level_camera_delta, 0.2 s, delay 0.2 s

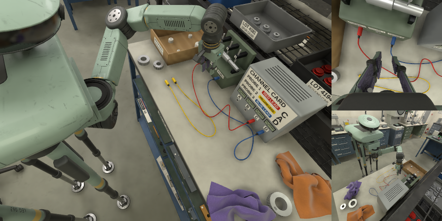R 223 536 578, 21 97 14, 63 -3 -77, 27. Base. Camera 651, 5 84 55, 100 -6 0

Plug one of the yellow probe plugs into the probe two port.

R435495502492433474500 B500500500
